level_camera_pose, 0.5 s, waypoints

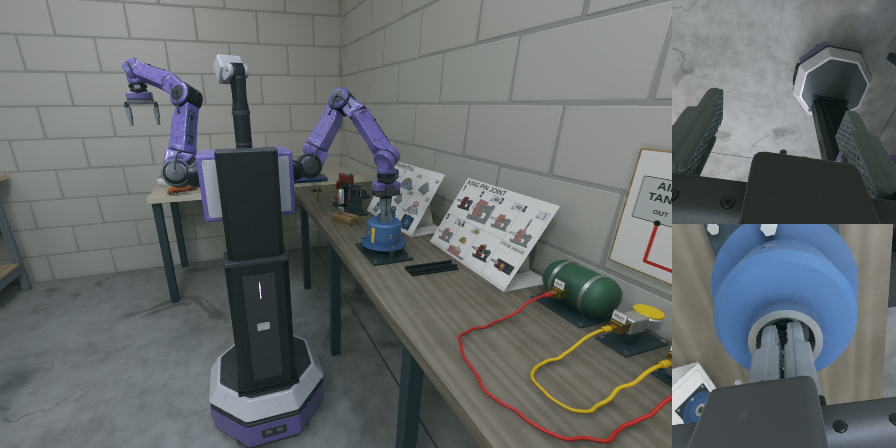R 182 394 1204, 0 100 -1, -96 0 -27, 7. L -830 71 1517, 0 100 0, 96 0 29, 94. Base. Camera 556, 0 34 94, 100 1 0
R545599551500600499404500473007 L293518629500600500596500529094 B500500500

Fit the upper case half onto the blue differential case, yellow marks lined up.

R545592552501600498404500474017 L292518629500600500596500529094 B499500500
